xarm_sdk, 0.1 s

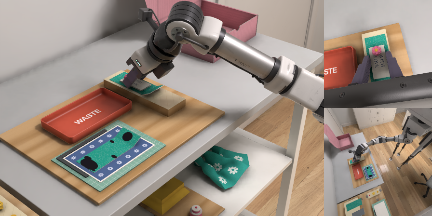R 914 -164 45, 61 -12 -79, -18 -98 0, 34. Camera 354 682 617, 42 -73 -54, -86 -50 0
arm.set_servo_cartesian([914.5, -163.9, 45.3, 179.8, -38.2, -10.5])
arm.set_gripper_position(259)

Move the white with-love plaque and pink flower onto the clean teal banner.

arm.set_servo_cartesian([914.6, -164.4, 45.1, 179.9, -38.4, -10.5])
arm.set_gripper_position(375)
